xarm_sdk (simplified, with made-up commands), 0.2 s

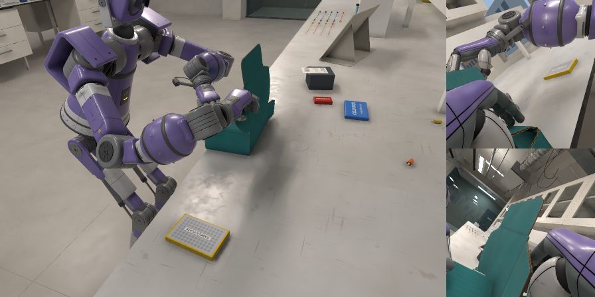R 574 -134 1069, 17 67 -72, 18 70 69, 13, tips 14 33 124, 21 61 126, 4 61 125, -12 61 122. L 440 -92 983, 27 -30 -92, -61 68 -40, 68, tips 16 -4 124, 21 -85 125, 5 -90 125, -12 -95 121. Base. Camera 807 -912 1479, -31 78 -55, 94 35 -2
right.set_servo_cartesian([573.9, -134.4, 1069.2, 136.2, -0.2, 165.7])
right.set_gripper_position(113)
right.move_thumb(14.5, 33.0, 124.0)
right.move_index(20.6, 60.8, 125.5)
right.move_middle(4.0, 60.8, 124.8)
right.move_ring(-12.2, 60.6, 122.1)
left.set_servo_cartesian([440.5, -92.3, 982.9, -156.4, 0.0, -138.0])
left.set_gripper_position(603)
left.move_thumb(15.8, -4.4, 124.1)
left.move_index(21.4, -85.4, 125.3)
left.move_middle(4.7, -89.7, 125.0)
left.move_ring(-11.8, -94.7, 120.8)
base.move(0.0, 0.0, 0.0)

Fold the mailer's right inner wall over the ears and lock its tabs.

right.set_servo_cartesian([558.8, -133.4, 1071.3, 136.2, -0.4, 166.0])
right.move_thumb(15.5, 33.0, 125.0)
right.move_index(20.9, 60.1, 125.7)
right.move_middle(4.0, 60.9, 124.8)
left.set_servo_cartesian([441.4, -91.2, 979.9, -156.9, -0.1, -137.7])
left.set_gripper_position(586)
left.move_thumb(15.3, -6.0, 124.1)
left.move_index(21.4, -85.6, 125.3)
left.move_middle(4.2, -87.7, 125.2)
left.move_ring(-12.5, -92.8, 121.2)
base.move(-0.2, 0.0, 0.0)
